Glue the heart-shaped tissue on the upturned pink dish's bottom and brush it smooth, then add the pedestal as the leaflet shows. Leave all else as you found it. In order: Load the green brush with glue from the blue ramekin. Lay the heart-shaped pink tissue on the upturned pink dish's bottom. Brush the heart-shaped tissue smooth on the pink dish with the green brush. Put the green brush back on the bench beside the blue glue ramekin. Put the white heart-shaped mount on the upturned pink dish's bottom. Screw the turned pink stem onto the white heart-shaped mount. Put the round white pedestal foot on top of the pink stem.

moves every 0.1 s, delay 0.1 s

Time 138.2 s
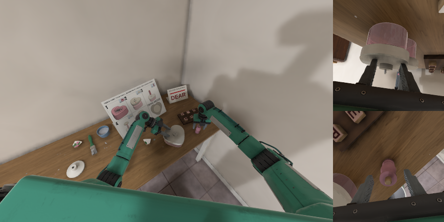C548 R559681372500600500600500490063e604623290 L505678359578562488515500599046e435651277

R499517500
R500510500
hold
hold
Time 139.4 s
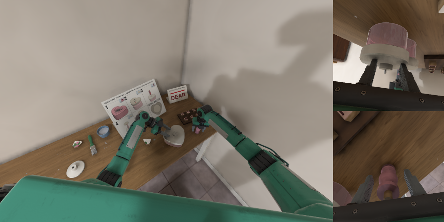C548 R559688372500600500600500490063e602625289 L505678359578562488515500599046e435651277

R499500500500500500461
hold
hold
hold
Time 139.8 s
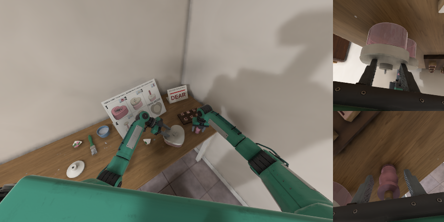C548 R559689372500600500600500490063e602625290 L505678359578562488515500599046e435651277

hold
hold
hold
hold
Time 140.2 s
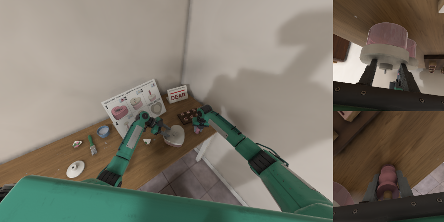C548 R559689372500600500600500490033e602625290 L505678359578562488515500599046e435651277

hold
hold
R500490499
R500480499
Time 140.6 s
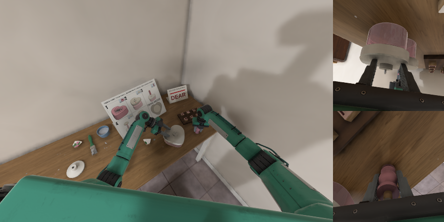C548 R559689372500600500600500490033e602625290 L505678359578562488515500599046e435651277

R498474500
R494472499500499500500
R487470497500495500500
R479469496499491500500
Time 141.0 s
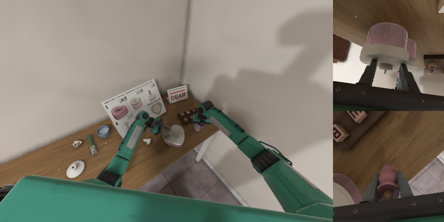C548 R557678372500600501600500491033e604623290 L505678359578562488515500599046e435651277

R469468494499488500500
R462470492500486500500
R460473490500484500500
R459477488500483500500e486491515
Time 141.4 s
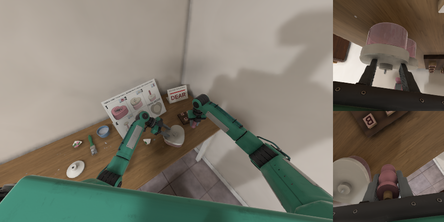C548 R545664369500600501600500508033e601620295 L505678359578562488515500599046e435651277

R458482486500484500500e489486518
R459487485499484500500e491481519
R462493484499484501500e488487515
R465497485500486501500e485496510
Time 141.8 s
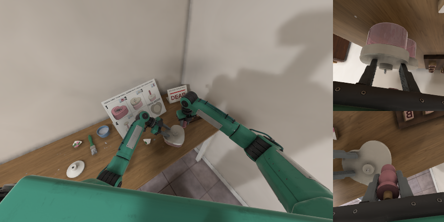C548 R527656363500600500594500533033e597614302 L505678359578562488515500599046e435651277

R472500487500489500500e486499507 L499512498
R482500491500492500500e492495506
R491500496e497495504
R498500499
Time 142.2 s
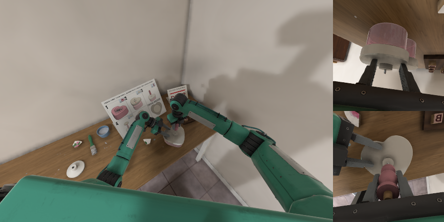C548 R515656358500600500587500549033e592612306 L506678359578562488515500599046e435651278

hold
hold
hold
hold
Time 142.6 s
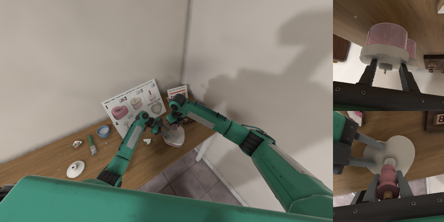C548 R514656358500600500587500550033e592612306 L505678359578562488515500599046e435651278

R501506500
R503513500
R504515500
R503514501
